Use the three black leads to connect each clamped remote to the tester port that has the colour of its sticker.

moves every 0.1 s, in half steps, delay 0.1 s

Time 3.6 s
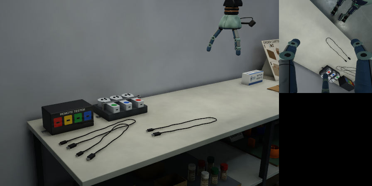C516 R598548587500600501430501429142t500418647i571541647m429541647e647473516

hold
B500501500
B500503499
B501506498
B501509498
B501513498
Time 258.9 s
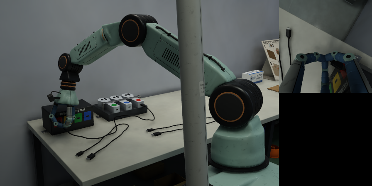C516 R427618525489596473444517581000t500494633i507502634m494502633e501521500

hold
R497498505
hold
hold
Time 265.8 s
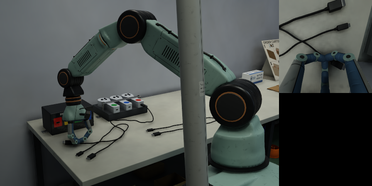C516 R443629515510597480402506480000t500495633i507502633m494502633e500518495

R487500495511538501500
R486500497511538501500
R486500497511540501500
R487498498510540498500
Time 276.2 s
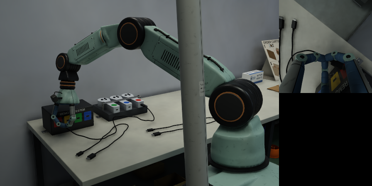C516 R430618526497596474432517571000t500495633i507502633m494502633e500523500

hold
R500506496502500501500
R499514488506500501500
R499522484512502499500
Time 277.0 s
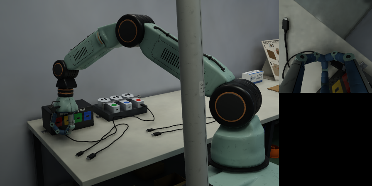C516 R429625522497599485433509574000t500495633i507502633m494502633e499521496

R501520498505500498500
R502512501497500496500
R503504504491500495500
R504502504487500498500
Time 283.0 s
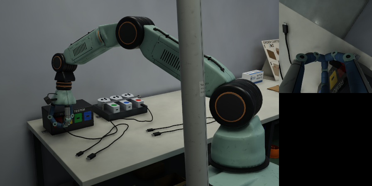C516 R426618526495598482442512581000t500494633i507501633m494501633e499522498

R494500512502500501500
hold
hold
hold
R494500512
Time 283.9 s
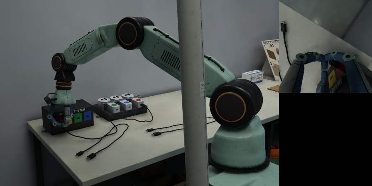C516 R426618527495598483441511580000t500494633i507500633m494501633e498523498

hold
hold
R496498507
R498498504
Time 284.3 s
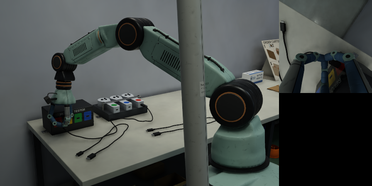C516 R426618528495598483442511580000t500494633i507500633m494501633e498523499

R499498502
R500500500
R500500500
hold
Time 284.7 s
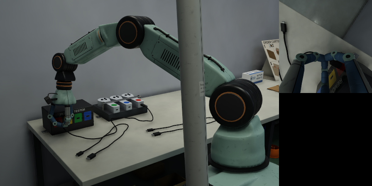C516 R426618527495598483442511581000t500494633i507500633m494501633e499522498

hold
R501500503t500521479i471487466m528487467
R502500501t500509489i484494483m515494483
R501500498t500494498i502504496m498504496
R501500498t500488501i509508500m490508500
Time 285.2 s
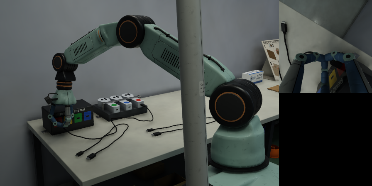C516 R426618527494598483442511581000t500493632i507501632m494501632e499522498

R501498498t500489502i510509501m489509501
Ri508506502m492506502
R500498500i503503501m497502501
R500498500
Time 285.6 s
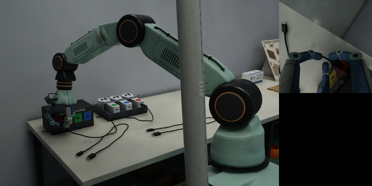C516 R426617527494598483442511581021t500482633i516509632m484510632e499521498

hold
hold
R502480496i500499500
R505458494
R521438493500494500500
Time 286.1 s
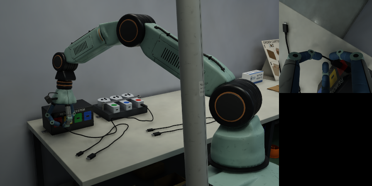C516 R426616526494598483442511581022t500481633i516510633m484509633e500520497

R542430497500488500500
R571438507501474498500
R596450515502462496500
R608466521503456495500
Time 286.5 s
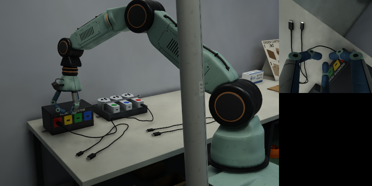C516 R436602526496599483434510574021t500481633i516509633m484509633e507508495

R608480525504454493500
R602490529505450494500
R596496531506446492500
R588504531506446492500
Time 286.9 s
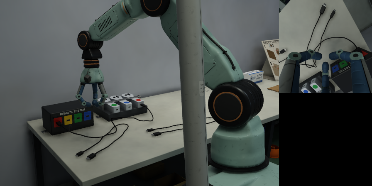C516 R459597532505599487412510547021t500481633i516509633m484509633e519496494

R583512531507446495500
R579518531506446496500
R579522531506446496500
R584532533508448497500
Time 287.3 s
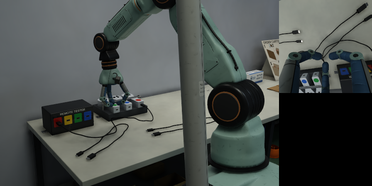C516 R478599539512599495401512508021t500481633i516509633m484509633e527491493

R590542534507448499500
R592552531503458499500
R591562528503466499500
R582564524503474499500
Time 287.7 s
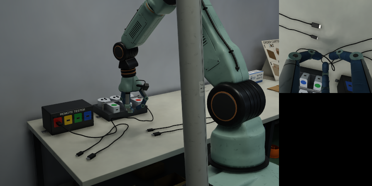C516 R498608546512599503405513472021t500481633i516509633m484509633e533489495

R571560518501482498500
R554546514501488498500
R540534509
R521518504
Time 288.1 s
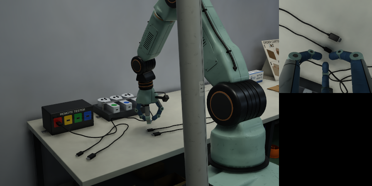C516 R513620550512599506410513458021t500481633i516509633m484509633e536491500

R506504501
hold
R500498500500498500500
hold
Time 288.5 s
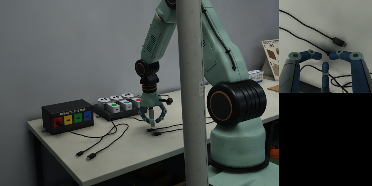C516 R516623551512599506411514457021t500481633i516509633m484509633e537492502

R500500500500500500500
hold
R502504501
R504506502
R506508501
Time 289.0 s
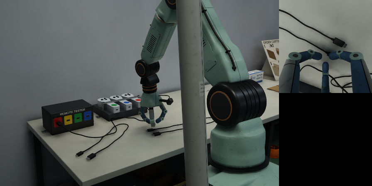C516 R516623551512599506411514457021t500481633i516509633m484509633e537492502

R506510501500502500500
R506510501
R505510503
R504510502
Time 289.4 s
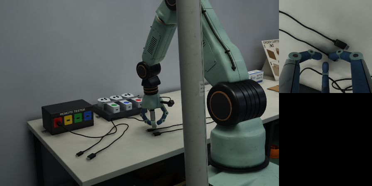C516 R517625551512599506411514457021t500481633i516509633m484509633e536493503

R503510499
R503510499
R502512501
R502510501
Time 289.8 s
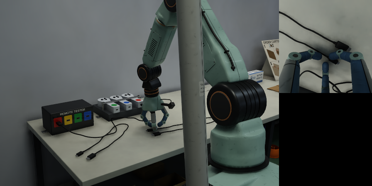C516 R518627551512599506411514457021t500481633i516509633m484509633e536494504

R500510500
R500508500
hold
R500504500
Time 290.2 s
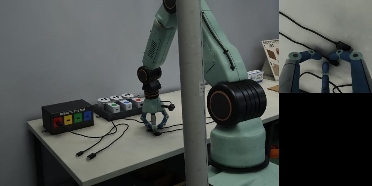C516 R518629552512599506411514457021t500481633i516509633m484509633e535495506

hold
R500504500
hold
R500500500
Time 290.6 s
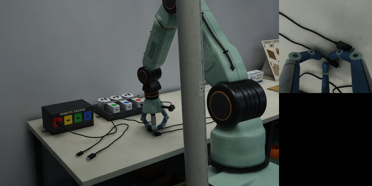C516 R518630551512599506411514457021t500481633i516509632m484509632e535495506

hold
hold
Rt500501500
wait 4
Rt500503500i497499500m503498500
Rt500505500i495498500m504498500
Rm504498500
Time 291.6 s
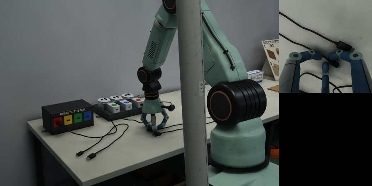C516 R518630551512599506411514457020t500483633i516509633m484509633e535495506

Rt500504500i495498500m504498500
Rt500504500i496497500m504497500
Rt500504500i496497500m504497500
Rt500504500i496497500m504497500
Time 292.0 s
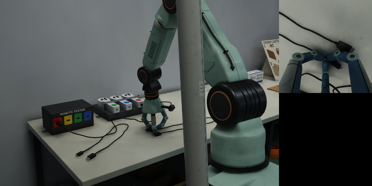C516 R518630551512599506411514457008t500488632i510506633m489506633e535495506

Rt500504501i495497500m505498500
Rt500504501i495497500m505498500
Rt500499500i495497499m505497500
Ri499499498m506497499
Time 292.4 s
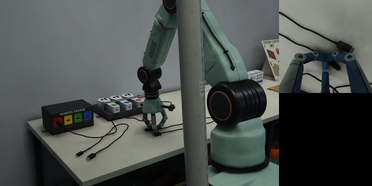C516 R518629552512599506411514457001t500491634i507505634m493504634e535495506

Rt500504497i494496495m506497495
Rt500515490i481490483m517491483
Rt500522482i472485468m525486469
Rt500524477i469484460m529485461
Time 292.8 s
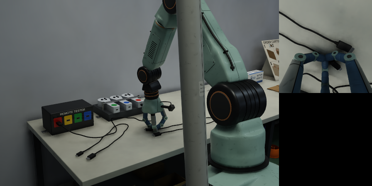C516 R518630551512599506411514457000t500493632i508502634m494502634e535495506

hold
Ri469484461
Rm530484462
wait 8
R500498500
R500496500
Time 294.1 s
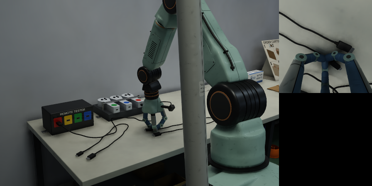C516 R518630551512599506411514457000t500494632i507502634m494502633e535495506

R500492500
R500486500
R500484500
R500484500
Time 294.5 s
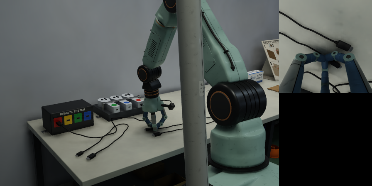C516 R518628552512599506411514457000t500494632i507502634m494502633e536494505

R500484500
R500488500
R500494500
hold
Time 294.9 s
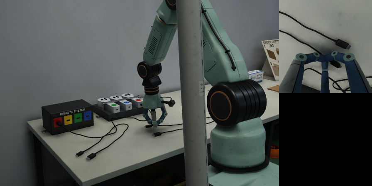C516 R518625551512599506411514457000t500494632i507502634m494502633e537492503

R500500500
hold
R500500500500502500500
R499496502500510500500
R500492504500518500500
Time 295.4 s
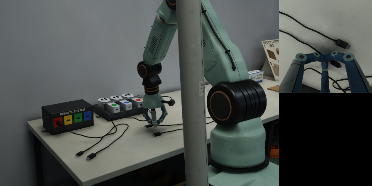C516 R518624551512599506410514458000t500494632i507502634m494502633e537492503

R501488507500528500500
R500484509500538500500
R496482512500544500500
R493482514500548500500
